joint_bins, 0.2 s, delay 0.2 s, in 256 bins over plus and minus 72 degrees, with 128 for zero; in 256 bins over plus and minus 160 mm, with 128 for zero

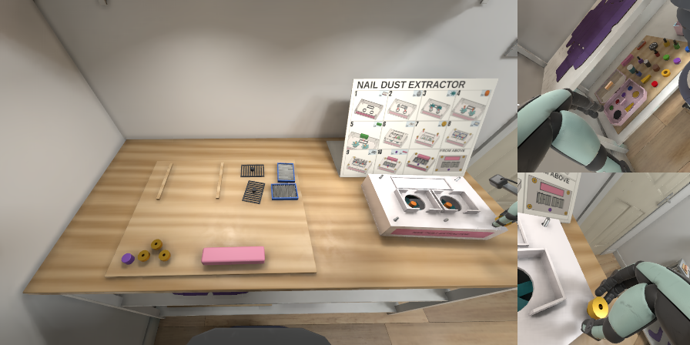R joints 84 114 -101 112 76 -69 119, 395 -589 882, -1 1 -100, 40 -91 -1, 31, tips 13 18 104, 20 62 105, 4 61 105. L joints -37 25 -17 82 39 9 -22, 70 331 469, 0 0 -100, -100 0 0, 81, tips 13 10 103, 18 -89 104, 3 -89 105. Torso joints 192. Base. Head 0 38. Camera 174 -1 1308, 66 0 -75, 0 -100 0

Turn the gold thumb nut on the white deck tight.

127 131 125 122 149 155 68 106 128 128 128 128 128 128 128 128 128 128 128 128 128 128 128 128 255 128 128 128 128 128 128 128 128 128 128 128 128 128 128 128
